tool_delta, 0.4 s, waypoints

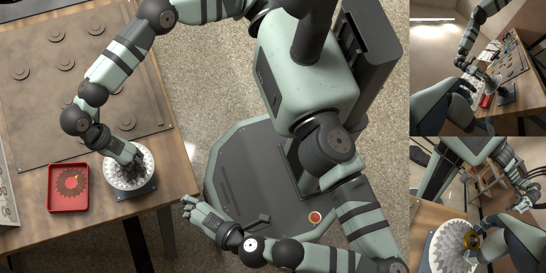R -168 1459 521, 0 100 0, 93 0 -38, 44, tips 13 11 105, 20 67 105, 5 67 105, -9 34 55. L -2 1423 378, -38 88 29, 70 47 -53, 38, tips 13 -5 96, 13 -75 97, 5 -36 62, -8 -34 56. Base. Camera 2453, 1 93 37, 100 -1 0

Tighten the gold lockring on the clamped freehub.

R500500502500500442490t500505500i500495500m501495500r500501499 L501500500500500499499t500500499i500500500m500500500r500500500 B500500500
